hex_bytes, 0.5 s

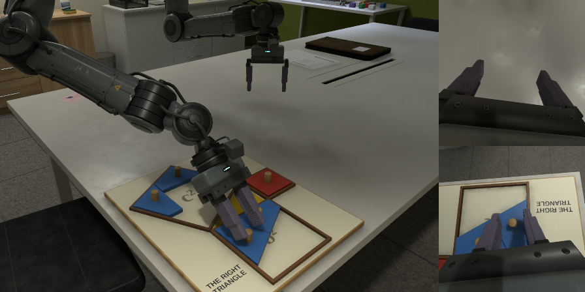R 54 438 506, 50 74 -45, -67 0 -74, 40. L 147 375 1068, 1 99 -17, -99 4 15, 94. Base. Camera 497, 0 48 88, 100 -1 0

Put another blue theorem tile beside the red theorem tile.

7A580386F800800800FFF800800800800800800000800800800
